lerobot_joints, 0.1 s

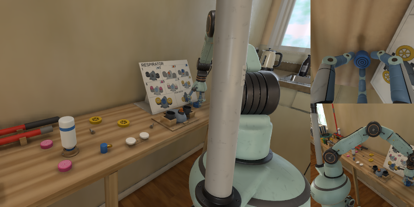R joints 45 48 79 9 47 -35, 398 -421 24, -1 1 -100, 97 -26 -1, 45, tips 0 -29 147, 27 16 146, -27 16 146. Torso joints 254. Base. Camera -208 497 438, 68 -62 -38, -65 -76 8
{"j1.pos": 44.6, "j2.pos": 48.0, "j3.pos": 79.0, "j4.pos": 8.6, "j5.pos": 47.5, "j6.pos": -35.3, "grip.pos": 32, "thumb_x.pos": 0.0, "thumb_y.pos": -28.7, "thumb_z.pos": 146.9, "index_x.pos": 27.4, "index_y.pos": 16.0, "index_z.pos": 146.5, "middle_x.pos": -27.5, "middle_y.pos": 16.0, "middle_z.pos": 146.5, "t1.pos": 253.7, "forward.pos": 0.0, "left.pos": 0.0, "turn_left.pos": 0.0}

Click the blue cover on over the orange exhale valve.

{"j1.pos": 44.6, "j2.pos": 48.2, "j3.pos": 79.0, "j4.pos": 8.6, "j5.pos": 47.2, "j6.pos": -35.3, "grip.pos": 26, "thumb_x.pos": 0.0, "thumb_y.pos": -24.7, "thumb_z.pos": 146.9, "index_x.pos": 23.6, "index_y.pos": 14.2, "index_z.pos": 146.5, "middle_x.pos": -23.7, "middle_y.pos": 14.2, "middle_z.pos": 146.5, "t1.pos": 253.7, "forward.pos": -0.1, "left.pos": 0.0, "turn_left.pos": 0.0}
